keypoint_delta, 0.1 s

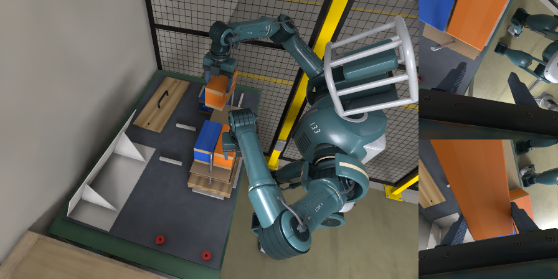R 43 600 719, 0 100 0, 91 0 -42, 74. L 114 689 458, 8 99 10, 100 -8 -1, 78. Base. Camera 985, 1 79 61, 100 -1 0

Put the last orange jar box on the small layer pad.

R500531489501500489499500510 L500500500 B500500500
